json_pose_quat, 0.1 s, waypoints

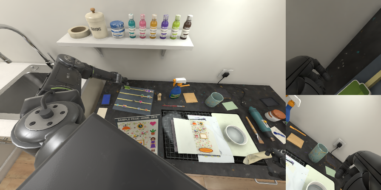R 378 -379 234, 28 9 -96, 91 28 30, 22, tips 14 15 90, 14 63 92, 6 37 62, -8 34 55, -18 33 50. L 520 470 47, 0 0 -100, -94 -34 0, 33, tips 13 -8 92, 12 -70 93, 5 -37 62, -8 -34 55, -18 -33 50. Base. Head 31 54. Camera 114 38 698, 50 30 -81, 52 -85 0
{"right": {"position": [0.378, -0.379, 0.234], "rotation": [0.089, 0.588, 0.795, 0.121], "gripper": 0.022, "thumb": [0.014, 0.015, 0.090], "index": [0.014, 0.063, 0.092], "middle": [0.006, 0.037, 0.062], "ring": [-0.008, 0.034, 0.055], "little": [-0.018, 0.033, 0.050]}, "left": {"position": [0.520, 0.470, 0.047], "rotation": [0.000, 0.819, -0.573, -0.001], "gripper": 0.033, "thumb": [0.013, -0.008, 0.092], "index": [0.012, -0.070, 0.093], "middle": [0.005, -0.037, 0.062], "ring": [-0.008, -0.034, 0.055], "little": [-0.018, -0.033, 0.050]}, "base": [0.000, 0.000, 0.000], "head": [0.549, 0.950]}

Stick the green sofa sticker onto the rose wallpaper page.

{"right": {"rotation": [0.087, 0.587, 0.796, 0.121], "gripper": 0.023}, "left": {"position": [0.520, 0.470, 0.011], "rotation": [0.000, 0.820, -0.573, -0.001], "thumb": [0.013, -0.009, 0.092], "index": [0.013, -0.070, 0.092], "ring": [-0.008, -0.034, 0.056], "little": [-0.018, -0.032, 0.049]}, "base": [0.001, 0.001, 0.001], "head": [0.534, 0.938]}
